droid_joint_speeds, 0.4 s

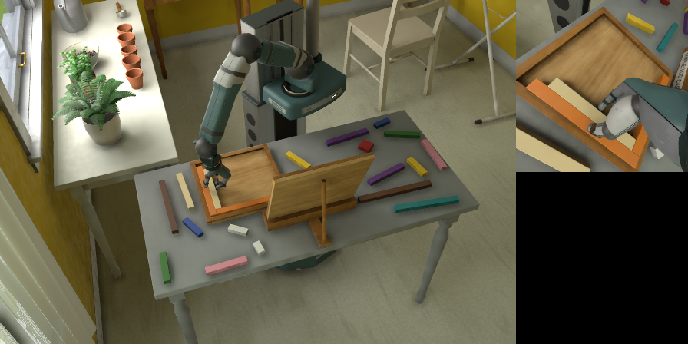R joints 79 46 99 45 -147, 122 -478 805, -26 -41 -87, 28 83 -48, 20, tips 15 22 124, 15 71 125, 6 43 74. Torso joints 619. Base. Camera 1311 -1060 2216, -58 39 -72, 60 80 -5

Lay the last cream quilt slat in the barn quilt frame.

[0.09, -0.05, -0.26, 0.47, -0.10, 0.79, 0.000, 0.000, 0.000, 0.001, 0.002, 0.003, 0.000, 0.000, 0.000, 0.000, 0.000, 0.000, 0.000]
